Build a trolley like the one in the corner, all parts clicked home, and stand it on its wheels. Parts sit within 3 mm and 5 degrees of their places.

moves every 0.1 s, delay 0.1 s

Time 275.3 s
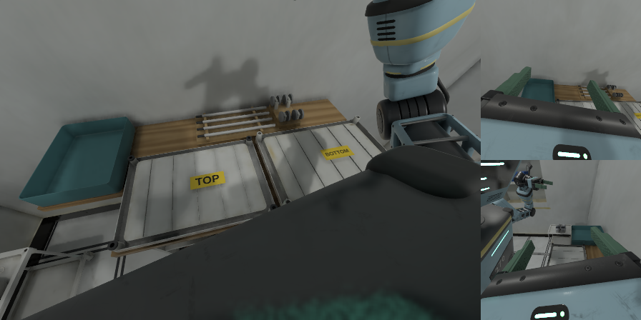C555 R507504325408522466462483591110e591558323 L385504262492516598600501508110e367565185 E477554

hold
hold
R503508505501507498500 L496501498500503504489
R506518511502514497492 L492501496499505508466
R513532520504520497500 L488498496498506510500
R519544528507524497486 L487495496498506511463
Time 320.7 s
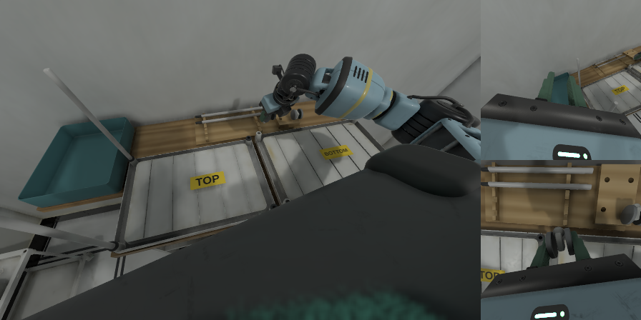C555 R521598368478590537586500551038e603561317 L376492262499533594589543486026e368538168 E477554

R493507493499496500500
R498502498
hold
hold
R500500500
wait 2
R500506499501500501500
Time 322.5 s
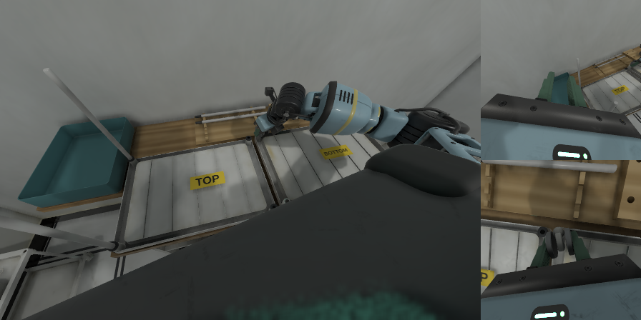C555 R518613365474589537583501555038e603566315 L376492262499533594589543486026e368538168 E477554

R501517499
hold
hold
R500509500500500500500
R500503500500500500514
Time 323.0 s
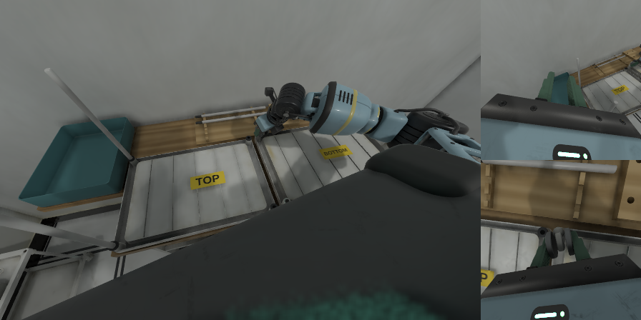C555 R518613366474589537583501555038e603566316 L376492262499533594589543486026e368538169 E477554

R500502500
R499498501
hold
R500497500
R502489498
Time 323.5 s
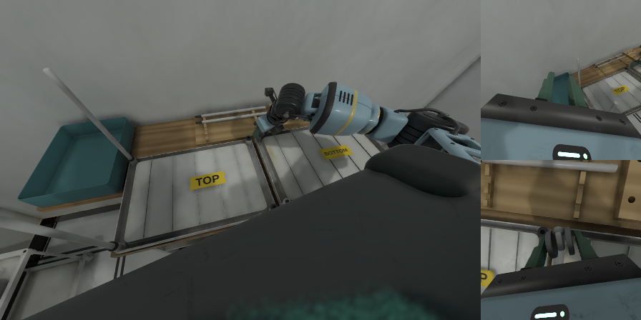C555 R518613365474589537583501555052e603567315 L376492262499533594589543486026e368538168 E477554

R503479496
R504471494
R507468495500501500500e507484501
R516474506499505499500
R528485519498510498500
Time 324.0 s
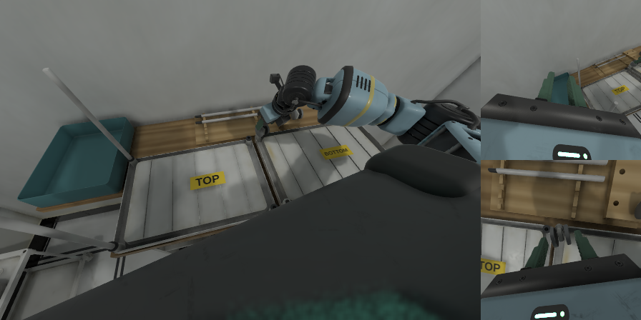C555 R521600363475589538584501554052e606561315 L376492262499533594589543486026e368537168 E477554

R539496530498512498500
R547505535499512498500
R549509534500511499500
R551510533501510500500
R551510530503510501500
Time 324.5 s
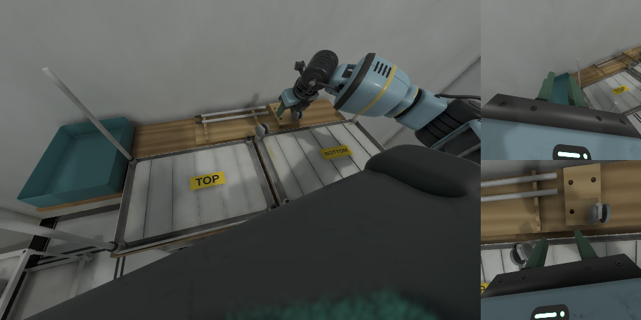C555 R544600380485590540594500535052e611557312 L376492262499533594589543486026e368537168 E477554

R548511527503509502500
R533514521503507502500
R517516515502504501500
R505511507501502500500
hold
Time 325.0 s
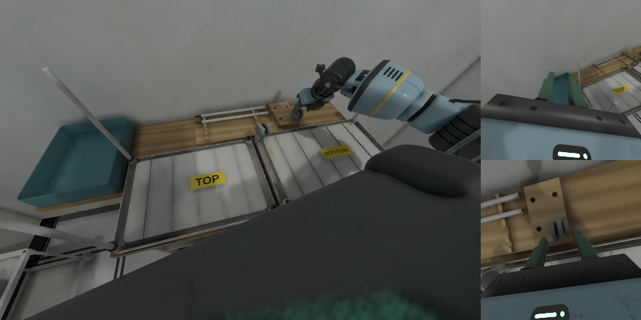C555 R562606392488588545597501523052e617558307 L376492262499533594589543486026e368537168 E477554

R499500500
hold
hold
hold
R498511505e495501504
R496523511
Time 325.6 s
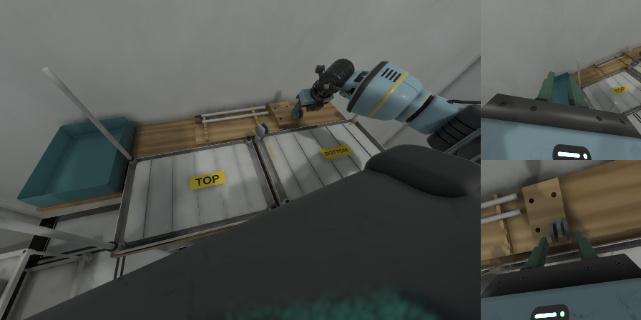C555 R561607393488588546597501523052e616558308 L376492262499533594589543486026e368537168 E477554

R496526513500499500500
R496524511
R498514507
R500506503500500500460
R500501501500500500460
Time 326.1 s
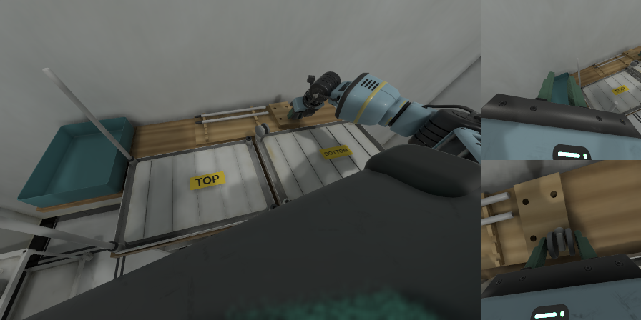C555 R560618398488588546597501523051e611562311 L376492262499533594589543486026e368538168 E477554

R500500500500500500460
R499500499500500500490
R500500499500500500490
R500500499500500500490
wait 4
R499489500
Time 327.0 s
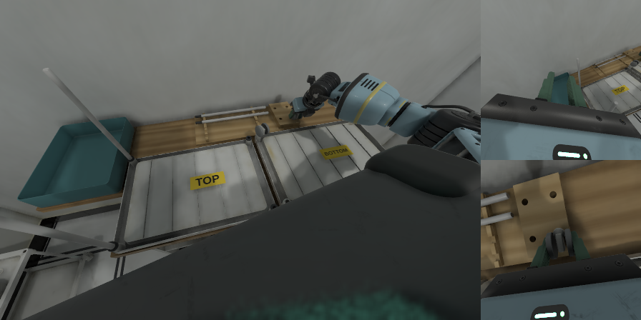C555 R560618398488588546597501523038e611563311 L376492262499533594589543486026e368538168 E477554

R498477498500499500500
R488467493501492501500
R475463485501484501500
R466465477501481500500
R459469472501481500500
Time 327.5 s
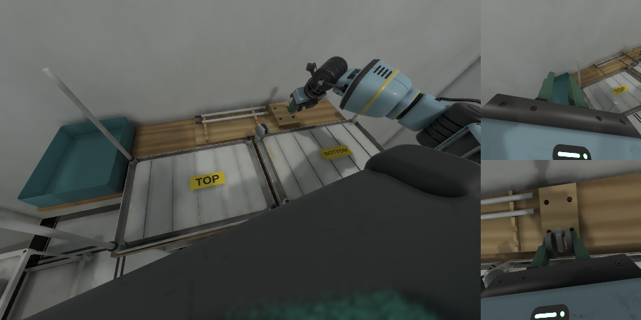C555 R552604393481588544592501538038e613559311 L376492262499533594589543486026e368538168 E477554

R456474469501483500500
R454476467501483500500
R454481465500483500500e492496507
R455483464500484500500e490496509
R454485463501485500500
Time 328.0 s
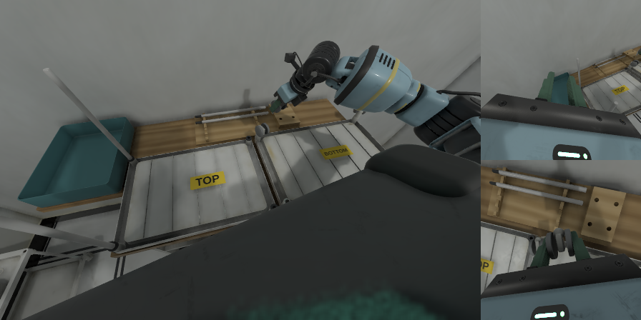C555 R529591375468587538575499566038e611556313 L376492262499533594589543486026e368538168 E477554

R454487462500485500500
R454487462500485500500
R455490462500485500500
R455492461500486499500
R455493460500486499500e468500515
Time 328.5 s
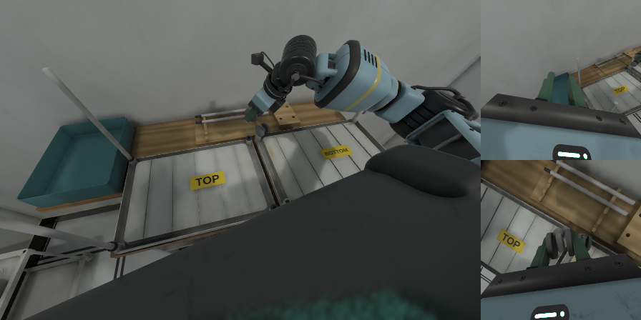C555 R504584353459587528554498584038e600557319 L376492262499533594589543486026e368537168 E477554

R455495459500485500500e465499514
R455496459500485500500
R456498459499486499500
R456498458499486499500
R456500457499486499500
